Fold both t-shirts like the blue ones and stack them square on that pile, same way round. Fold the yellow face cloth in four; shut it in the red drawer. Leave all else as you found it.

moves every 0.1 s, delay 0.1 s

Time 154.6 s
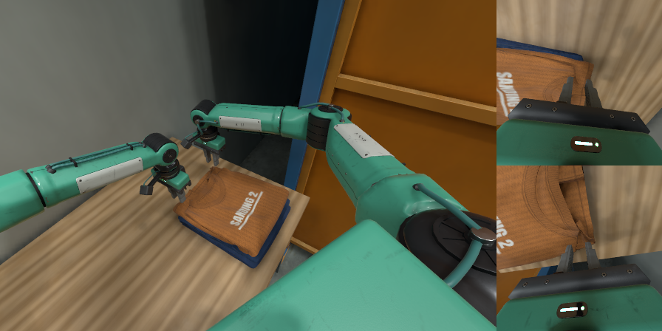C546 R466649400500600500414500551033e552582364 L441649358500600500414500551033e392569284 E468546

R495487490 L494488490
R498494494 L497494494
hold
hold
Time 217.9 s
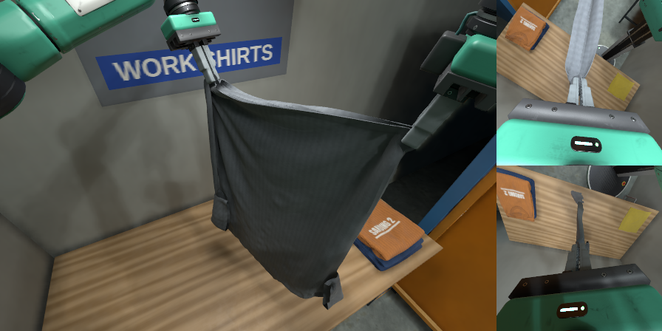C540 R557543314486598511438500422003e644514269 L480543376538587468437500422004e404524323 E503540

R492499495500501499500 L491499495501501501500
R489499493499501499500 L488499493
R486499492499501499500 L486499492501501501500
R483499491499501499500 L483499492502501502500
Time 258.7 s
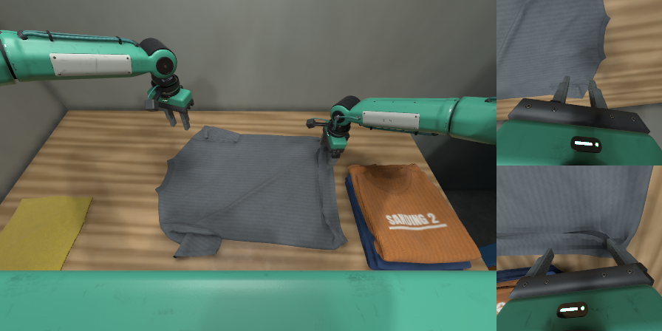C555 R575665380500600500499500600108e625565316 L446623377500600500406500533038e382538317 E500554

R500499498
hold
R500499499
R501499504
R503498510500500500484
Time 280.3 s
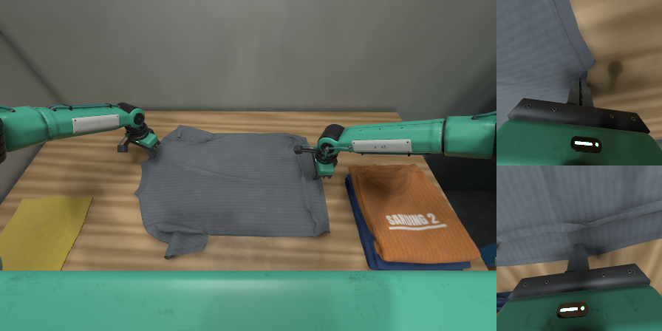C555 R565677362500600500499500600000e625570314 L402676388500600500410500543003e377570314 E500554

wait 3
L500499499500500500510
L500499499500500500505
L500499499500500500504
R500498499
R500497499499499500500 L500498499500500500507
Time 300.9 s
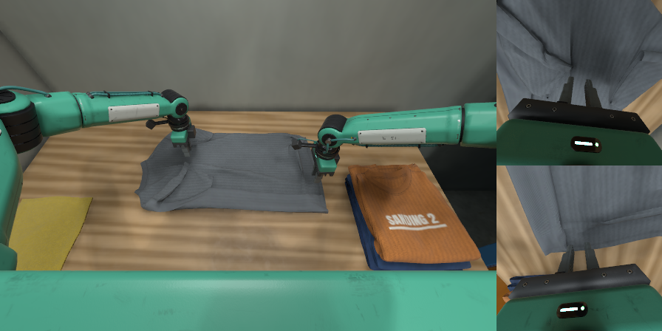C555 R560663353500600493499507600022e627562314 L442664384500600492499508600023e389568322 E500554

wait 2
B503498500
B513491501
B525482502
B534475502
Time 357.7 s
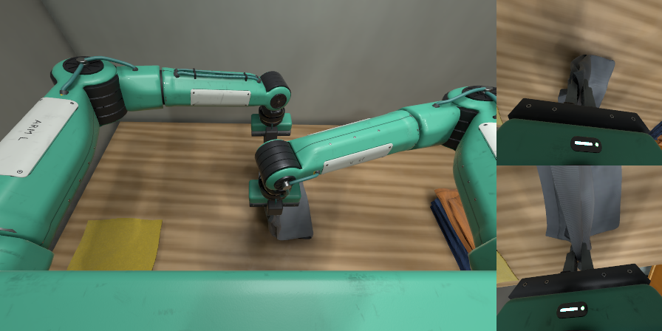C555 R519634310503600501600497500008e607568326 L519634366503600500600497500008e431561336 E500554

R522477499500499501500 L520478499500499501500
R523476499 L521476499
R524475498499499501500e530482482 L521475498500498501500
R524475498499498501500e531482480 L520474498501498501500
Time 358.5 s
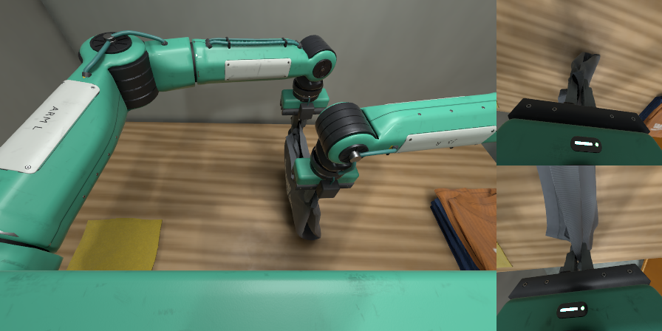C555 R540613309500600500600500506008e632554310 L537613366500600500600500506008e449551336 E500554

R521479498500497500500 L513480498500497500500
R518481498500497500500 L511481498500496500500
R517483499500495500500 L509482498500495500500
R518484499500493500500 L505484498500494500500
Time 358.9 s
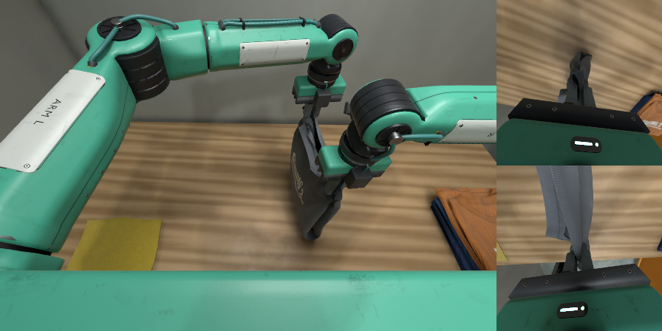C555 R549605309500600500599500512008e641550300 L543605365500600500599500512008e455546335 E500554

R519484499500492500500 L503485496500492500500
R520486499500490500500 L500485495501489500500
R522486500500487499500e517494474 L497485494501487500500
R523486501500485499500 L495486493500486500500
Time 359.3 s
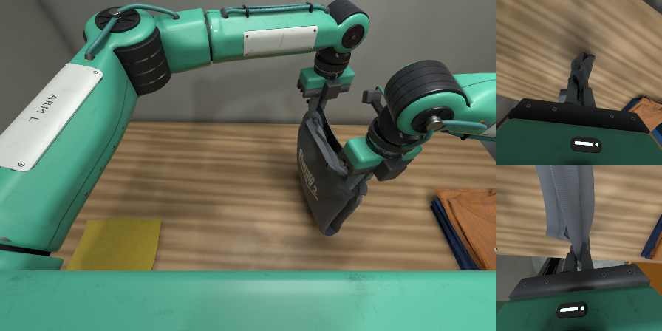C555 R559599310500600500596500527008e648548289 L543599364500600500596500527008e455542334 E500554

R523487502500484500500 L494487491500484500500
R523488503500484500500 L493488490500483500500
R523488504500483499500 L492488489500483500500
R522489505500482499500 L492489487500482500500e494492500
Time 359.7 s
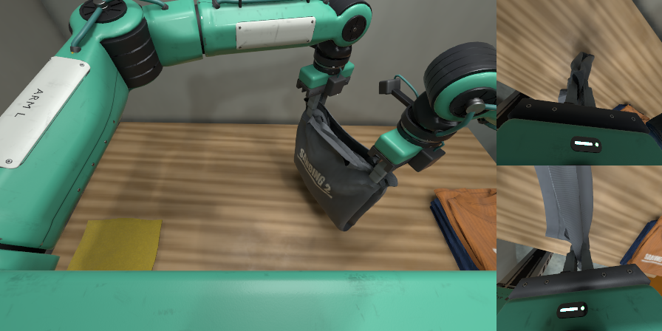C555 R569594311499600500587500550008e654549277 L541594360500600501586500551008e451540335 E500554

R521490506500482499500 L492490486499482500500e493490499
R520491507500482500500 L492491486499483500500
R518492507500483500500 L493491486500483500500
R516492508500483499500 L494492485500483500500
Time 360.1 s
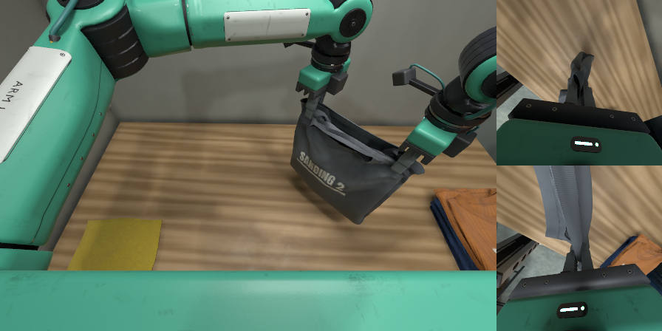C555 R579590315499600500570501571008e658550269 L538590354500600500569500572008e447535334 E500554

R515493508500483499500 L495493484500484500500
R514494509500484500500 L495493484500485500500
R513493510501484500500 L496493483500484500500
R512493510501484499500 L497494483500484500500
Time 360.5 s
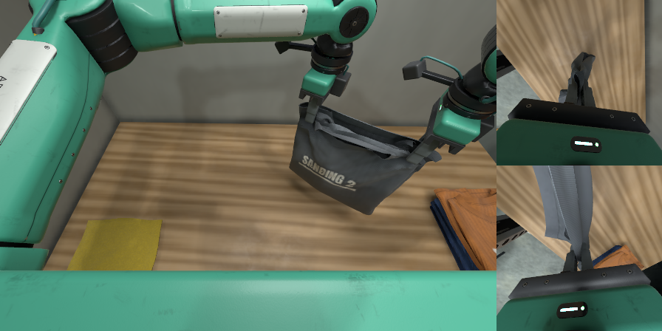C555 R586588320499600500550500587008e659550266 L537588348500600500550500587008e445533334 E500554

R512494510500484499500 L497494482500484500500e499491498
R511494511500483500500 L498494482500483500500e500491498
R509494512500483500500 L499494481500483500500e501492498
R508494512500483499500 L499495480499483500500e501493498
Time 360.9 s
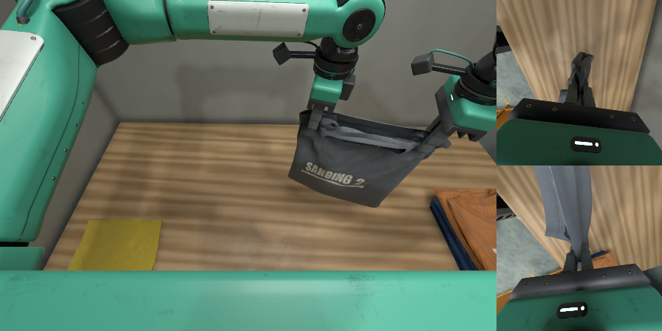C555 R590586324499600500530500596008e659551265 L537586341500600501529499596008e444530333 E500554

R507494513500483499500 L500495480499483500500e502494498
R505494513501483500500 L501495480500483500500e503494498
R504495513501482500500 L502495479500483500500e505492497
R503496513500482500500 L503495479500483500500e505492497
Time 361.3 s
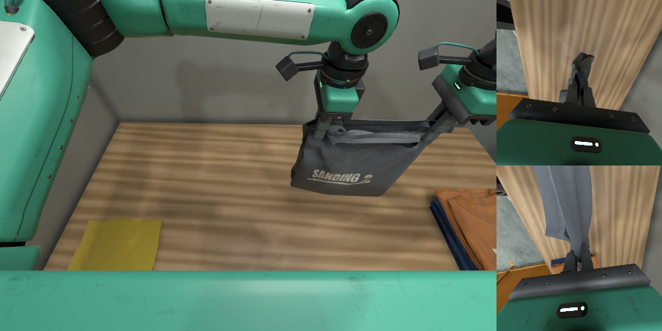C555 R594584330500600500504500600008e658550267 L537585332500600500503500600008e445526332 E500554

R501496513500482500500 L504496479500483500500e507492497
R499496513500483500500 L504497480500483500500e507493497
R498497512500484499500 L504497481500484500500e508492496
R498497510501485499500 L504497483500486500500
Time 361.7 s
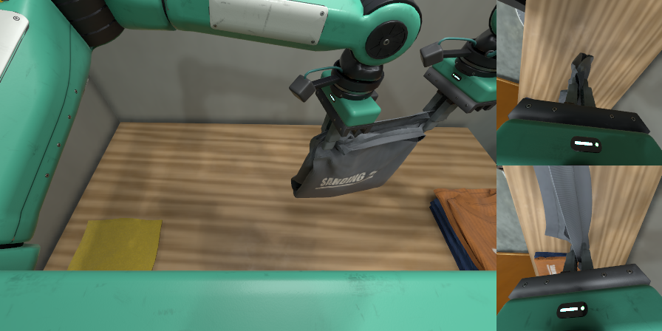C555 R594583337500600500474500597008e656550272 L540583323499600500474500597008e448521330 E500554

R497497508501487500500 L504498485500487499500
R496498507500489500500 L504498486500489499500
R496499506500491500500 L503498489500491500500
R497499504500493500500 L502499492500493500500
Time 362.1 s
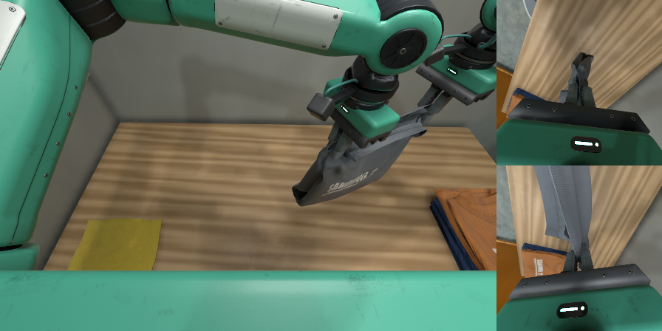C555 R593583341500600500459500591008e655550275 L542583318500600500459500591008e450519329 E500554

R497498502500495500500 L502499494500495500500
R497498501500497500500 L501499495500497500500
R498499500501498500500
R499499499e500496499
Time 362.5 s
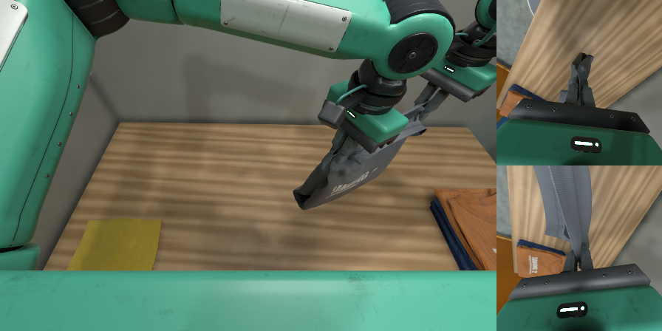C555 R593583342500600500453499588008e654550277 L543583316499600500453499588007e452518328 E500554

Re500495499
hold
hold
hold
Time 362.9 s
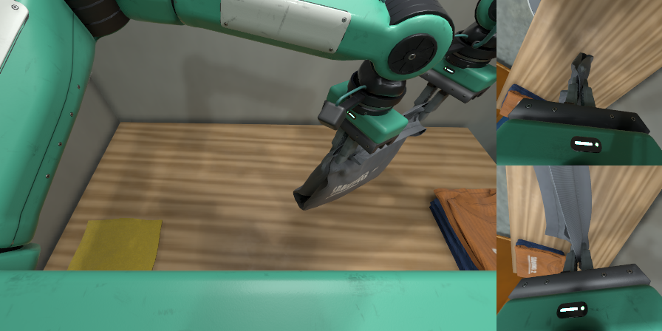C555 R593583342499600501453499588008e655549276 L543583316500600500453500588007e452518328 E500554

hold
R497498499 L497498498
hold
L498499499
hold
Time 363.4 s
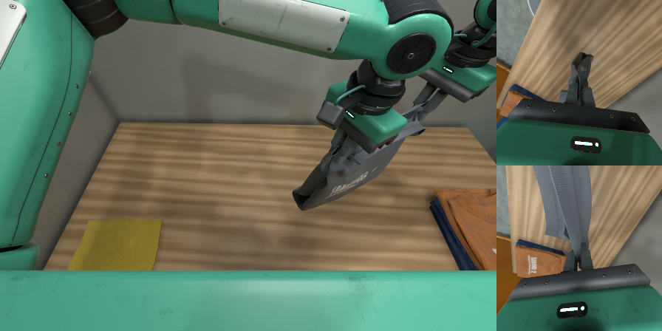C555 R592583343499600501453499588008e654548277 L543583316500600500453500588007e451518328 E500554

hold
hold
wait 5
B500498498
B501492493
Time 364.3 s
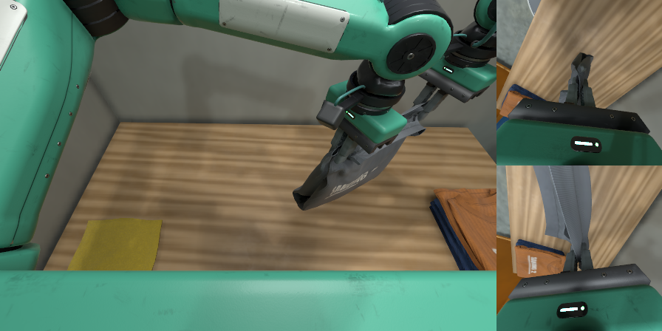C555 R592583343499600501453499588008e655549276 L543583316500600500453500588007e452518329 E500554

R500499498 B503482484
B504472475
B504463467
B505455459
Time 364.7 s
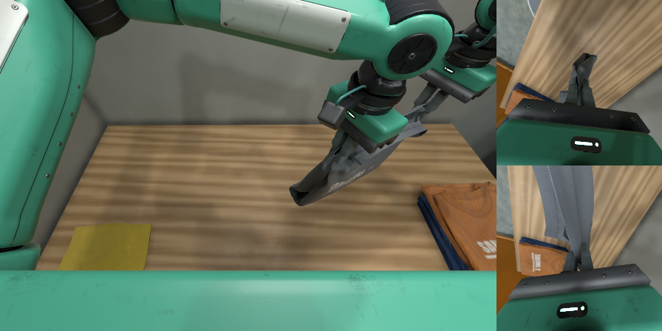C555 R593583342500600501453499588008e659549274 L543583316500600500453500588007e457518329 E500554

L501499497500499500500 B505449453
B505444449
L499498498500500500500 B506441447
B506440445
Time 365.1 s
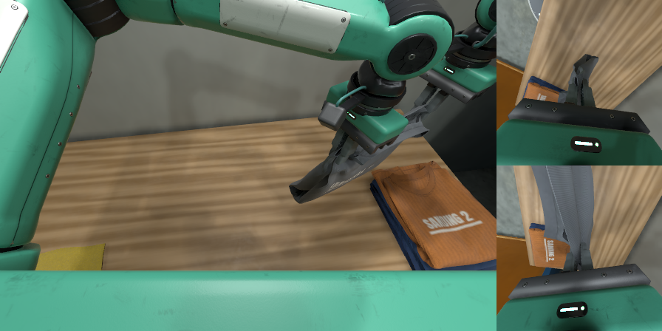C555 R593583342499600501453499588008e659549273 L543583316500600500453500588007e458518330 E500554

B505440444
B505442447
B506446452
B505451456
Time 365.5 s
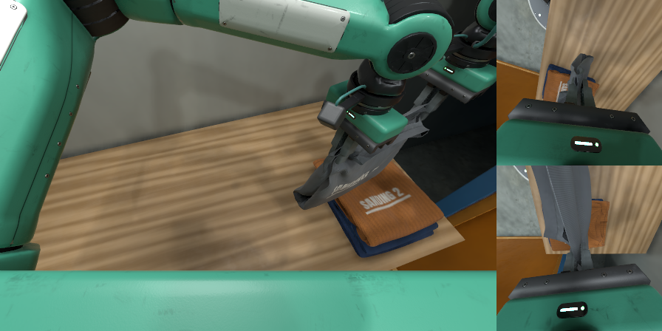C555 R592583342499600501453499588008e658548274 L543583316499600500453500588007e455518329 E500554

B504459462
B504467469
B503476477
B502486487
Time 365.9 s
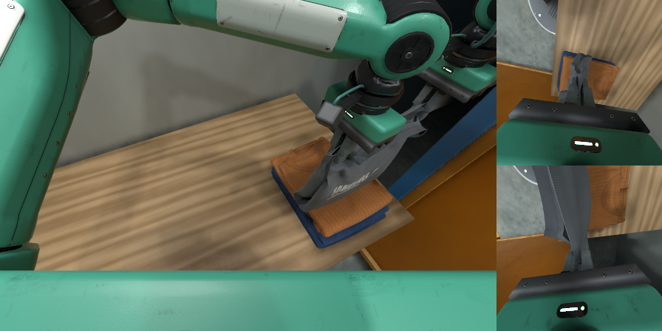C555 R592583342499600501453499588008e654548276 L542583316499600500453500588007e451518329 E500554

hold
hold
hold
hold
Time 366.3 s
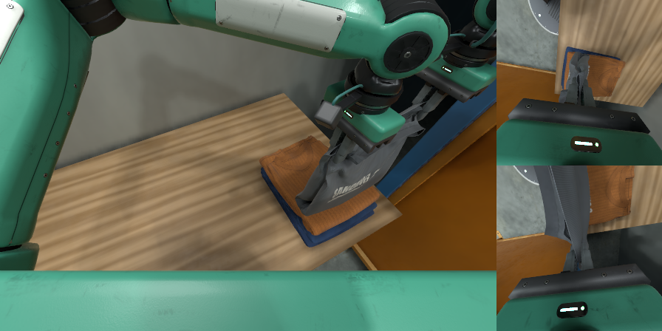C555 R592583342499600501453499588008e654548277 L542583316500600500453500588007e450518328 E500554

hold
hold
hold
hold
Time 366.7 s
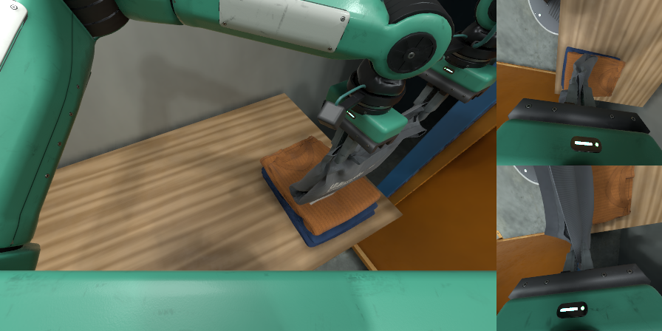C555 R592583342499600501453499588008e654549277 L543583316499600500453500588007e451518329 E500554

hold
hold
hold
hold
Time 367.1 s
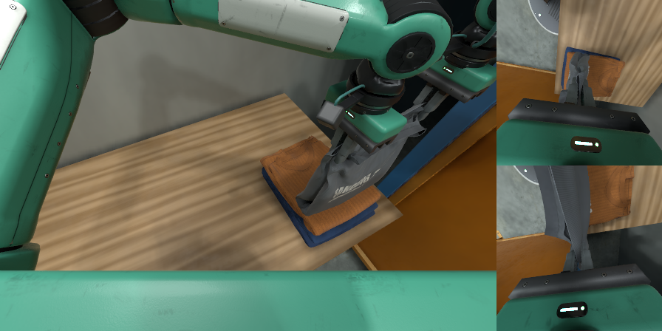C555 R592583342500600501453499588008e655549277 L543583316500600500453500588007e452518328 E500554

E499500
E484496
E455488
E424479
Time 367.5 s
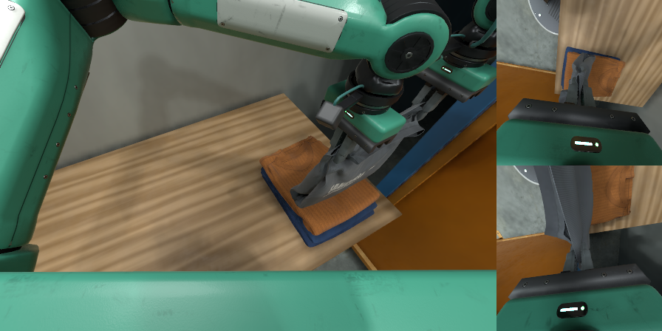C554 R588583345499600501450499586008e653549282 L540583317500600500450500586007e448518327 E498554

E403473
E401473
E420478
E451487
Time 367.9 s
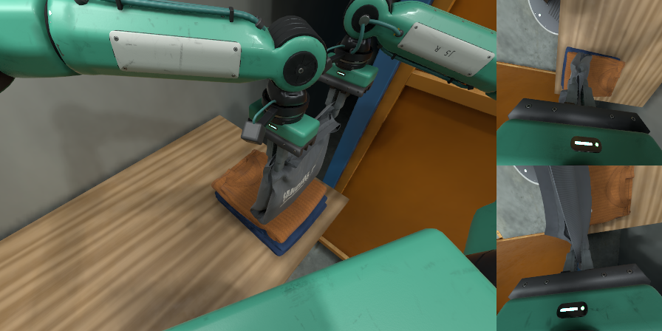C548 R539585369499600500420499560008e622551335 L504585324500600500420500560007e416520297 E475548

hold
hold
hold
hold
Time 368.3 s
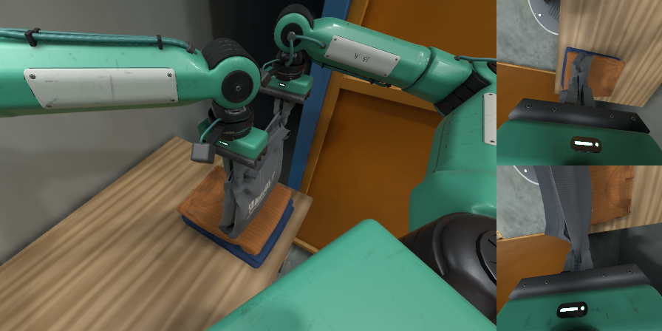C546 R522586372499600500414499550008e609551348 L493585324500600500414500550007e409521287 E469546

hold
hold
hold
hold
